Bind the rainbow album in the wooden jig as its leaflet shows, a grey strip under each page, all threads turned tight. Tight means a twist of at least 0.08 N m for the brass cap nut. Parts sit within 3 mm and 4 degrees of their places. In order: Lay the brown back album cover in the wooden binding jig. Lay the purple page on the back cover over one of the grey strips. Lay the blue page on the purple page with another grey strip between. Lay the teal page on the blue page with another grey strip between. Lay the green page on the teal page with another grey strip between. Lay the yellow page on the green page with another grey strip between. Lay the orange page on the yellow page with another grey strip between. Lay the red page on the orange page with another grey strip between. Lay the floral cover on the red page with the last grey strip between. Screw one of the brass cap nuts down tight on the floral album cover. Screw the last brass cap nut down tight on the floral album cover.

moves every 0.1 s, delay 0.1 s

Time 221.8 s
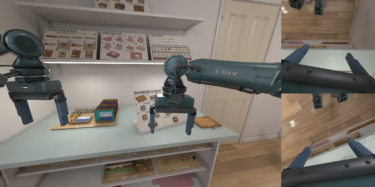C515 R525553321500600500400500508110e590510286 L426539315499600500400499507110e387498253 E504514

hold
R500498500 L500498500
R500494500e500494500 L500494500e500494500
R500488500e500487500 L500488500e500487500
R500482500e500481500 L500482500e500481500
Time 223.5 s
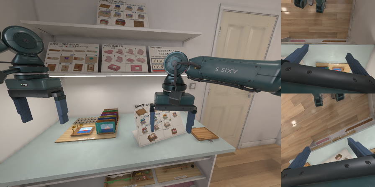C515 R525551321500600500400500508110e590509286 L426537315499600501400499507110e388498253 E504514

R500481500e500480500 L500481500e500480500
R500480500e500480500 L500480500e500480500
R500480500e500480500 L500480500e500480500
R500483500e501481500 L500483500e499481500
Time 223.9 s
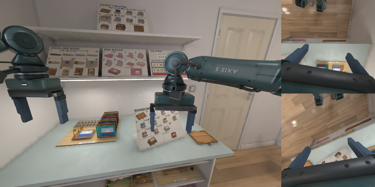C515 R525551321500600500400500508110e590509286 L426537315499600501400499507110e388498253 E504514

R500489500e502484501 L500489500e498484500
R500495500 L500495500e498491500
hold
L500499500
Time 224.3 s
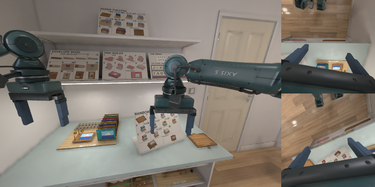C515 R525553321500600500400500508110e590510286 L426540315499600500400499507110e387498253 E504514

hold
hold
R500499500
L499500501
L497501504502499500500
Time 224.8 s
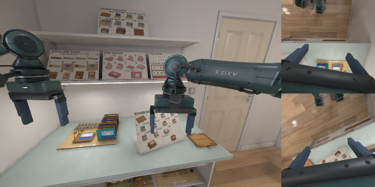C515 R525553321500600500400500508110e590510286 L426539315499600500400499507110e387498253 E504514

L494502507503498500500
L490502511505497500500
L486503516507497500500e497502495
L481503521510496500500e496503493
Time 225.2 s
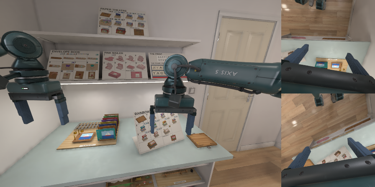C515 R525553321500600500400500508110e590510286 L424540318499600505400499505110e386499253 E504514

L476503524511495500500e494505493
L471504526513495500500e493506493
L466505529515495502500e492507492
L460504531516494503500e491509491
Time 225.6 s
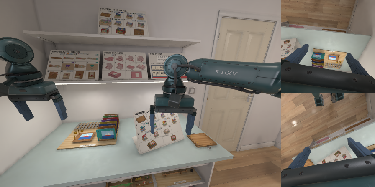C515 R525553321500600500400500508110e590510286 L412542330498597523400499497110e383502249 E504514

L454504531517494504500e491510491
L448504531518495505500e490511490
L444504530519495507500e489513490
L440504528519496509500e489514490
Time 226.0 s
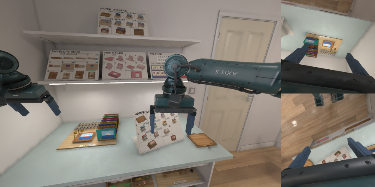C515 R525553321500600500400500508110e590510286 L392544343490588545401495488110e379507245 E504514

L437505525519498512500e489516490
L436507522518499514500e489517490
L438509519517501515500e489519491
L441511515516503517500e489520491
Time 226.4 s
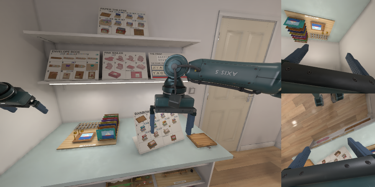C515 R525553321500600500400500508110e590510286 L365547353474571566403481482110e374514242 E504514

L446515512515506518500e489522491
L454519510513509520500e490522493
L464524508511512521500
L476529506508515521500
